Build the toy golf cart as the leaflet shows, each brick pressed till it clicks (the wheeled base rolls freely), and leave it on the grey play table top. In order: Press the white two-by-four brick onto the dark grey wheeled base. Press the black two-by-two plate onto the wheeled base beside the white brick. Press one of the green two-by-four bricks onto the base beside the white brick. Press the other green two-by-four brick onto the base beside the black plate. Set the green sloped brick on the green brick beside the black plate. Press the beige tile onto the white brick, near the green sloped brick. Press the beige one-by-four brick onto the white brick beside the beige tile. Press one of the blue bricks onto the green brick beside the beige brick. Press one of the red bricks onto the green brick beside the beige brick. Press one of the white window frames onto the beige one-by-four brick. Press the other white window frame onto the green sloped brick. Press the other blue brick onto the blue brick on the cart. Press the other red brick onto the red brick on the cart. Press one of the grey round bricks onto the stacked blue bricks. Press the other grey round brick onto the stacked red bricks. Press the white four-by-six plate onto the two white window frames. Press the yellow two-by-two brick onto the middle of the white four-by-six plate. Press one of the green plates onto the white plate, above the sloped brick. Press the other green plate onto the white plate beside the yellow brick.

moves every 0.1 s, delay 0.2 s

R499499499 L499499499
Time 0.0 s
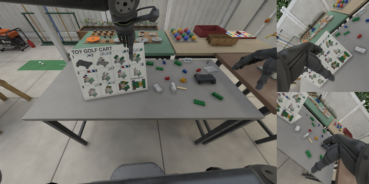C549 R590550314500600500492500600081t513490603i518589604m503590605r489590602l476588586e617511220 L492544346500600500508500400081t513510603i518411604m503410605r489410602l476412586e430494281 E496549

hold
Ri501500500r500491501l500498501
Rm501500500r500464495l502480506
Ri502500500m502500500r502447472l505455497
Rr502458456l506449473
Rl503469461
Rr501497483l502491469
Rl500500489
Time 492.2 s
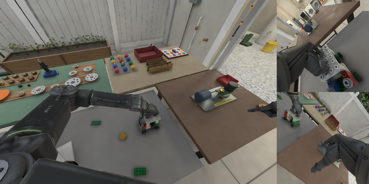C549 R618582292500600500457500590060t513490603i513587605m505536562r492534555l482533550e623531199 L521637324500600501406500466007t514474588i515447591m505463558r492465551l482466546e426577312 E510548

hold
hold
hold
hold
hold
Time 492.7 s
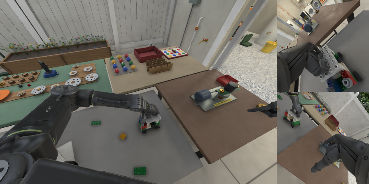C549 R618582292500600500457500590060t513490603i513587605m505536562r492534555l482533550e624531200 L522638324500600501406500465006t514473588i515446590m505463558r492465551l482466546e427577312 E510548

hold
hold
hold
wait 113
L498518499497501506500
L499518499495501511500
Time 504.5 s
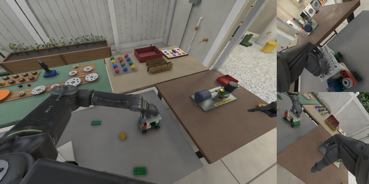C549 R618582292500600500457500590060t513490603i513587605m505536562r492534555l482533550e624531200 L522638324500600501406500466006t514473588i515446590m505463558r492465551l482466546e427577312 E510548

L499518499495500511500
L497518499497500506500
L495518498500499498500
L494518497502500491500
L493518497504499486500
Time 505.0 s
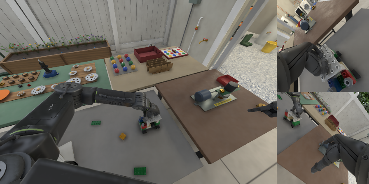C549 R618582292500600500457500590060t513490603i513587605m505536562r492534555l482533550e623531200 L522638324494600499406494466007t515475589i515447589m505463558r492465551l482466546e429576314 E510548

L494518497505500485500
L495518498503500488500
L497516499501500495500
L499508500498500504500
L500501501496500510500
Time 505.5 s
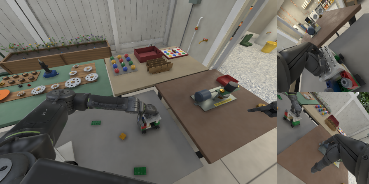C549 R618582292500600500457500590060t513490603i513587605m505536562r492534555l482533550e624531200 L521638324510599505407511466004t515471585i515445592m505463558r492465551l482466546e422580309 E510548

L500499500496501509500i500503500m500500501r500500501
L499497500t499504504i499499500m500500503r500500502l500500501
L498492499t499505503i499497500m500500504l500500502
L498485499t499500503i500502501r500501504l500501503e499488504
L499480499t500496501i501504500m500500502e499487504
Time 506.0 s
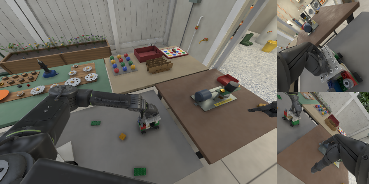C549 R618582292500600500457500590060t513490603i513587605m505536562r492534555l482533550e623531198 L521636323500600500406500466009t514476590i515445591m505464561r492466553l482466548e425576311 E510548

L499480499t500496500i500505500
L499486499t500497500i500505500
Lt500498500i500505500
Li501505500
Lt500497500i501505500
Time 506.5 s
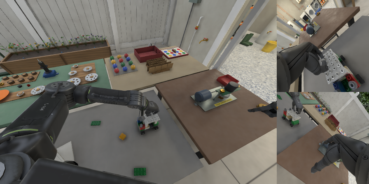C549 R618582292500600500457500590060t513490603i513587605m505536562r492534555l482533550e623531198 L521630323501600500406501466001t514471591i515452592m505464562r492467556l482467550e424572312 E510548

Lt500496500
Lt500496500
Lt500496500
Lt500495499i500501499
Lt500499499i500502499
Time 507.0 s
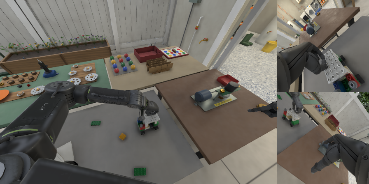C549 R618582292500600500457500590060t513490603i513587605m505536562r492534555l482533550e623531198 L521630323501600500406501466000t514467591i516457592m505464562r492467556l482467550e424572312 E510548

Lt500501500i500500501m500500501
Lt501507506i499490509m499501509
Lt499523513i499473514m498489528
Lt498534513i502462510m497460540
Lt497535506i504467503m500450531
Lt500520500i505482498m502460512
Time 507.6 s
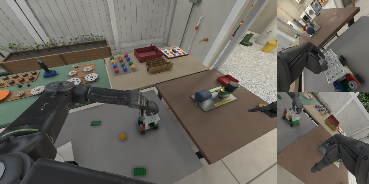C549 R618582292500600500457500590060t513490603i513587605m505536562r492534555l482533550e623531198 L521630323501600500406501466034t514488604i515430606m504452593r492467556l482467550e424572312 E510548

Lt500511497i503493498
Lm501493499
Lt500503499
Lm500498500
hold
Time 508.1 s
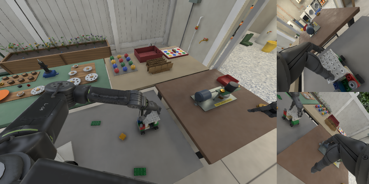C549 R618582292500600500457500590060t513490603i513587605m505536562r492534555l482533550e623531198 L521630323501600500406501466081t513510603i520414605m505412605r492467556l482467550e424572312 E510548

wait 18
Li500497499
hold
hold
L499487499t500489502i500506501m500506500
L499477499t500484501i500512501m500511500
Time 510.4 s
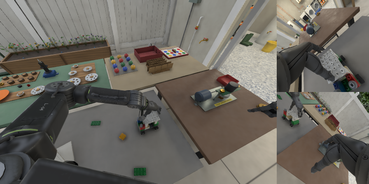C549 R618582292500600500457500590060t513490603i513587605m505536562r492534555l482533550e623531198 L521630323501600500406501466081t513510603i520412605m505411605r492467556l482467550e424572312 E510548

L499478499t500485501i500511500m500512500
L499488499t500489500i500507499m500512500
Li500507499m500512500
Lt500495500i501500500m500501500
Lt500493500i500502500m500501500r500500498l501500499
